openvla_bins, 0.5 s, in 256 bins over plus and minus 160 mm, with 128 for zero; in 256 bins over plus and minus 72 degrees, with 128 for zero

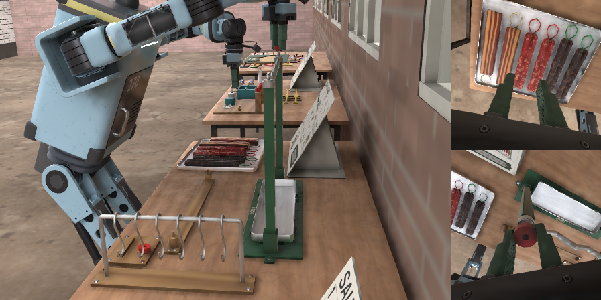R 159 -312 1470, 4 96 29, 51 23 -83, 27. L 39 -249 1869, 3 95 30, -15 30 -94, 30. Base. Camera 576, -4 -96 -29

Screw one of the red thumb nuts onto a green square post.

128 135 130 128 128 128 1 128 128 128 128 128 128 69 128 128 128
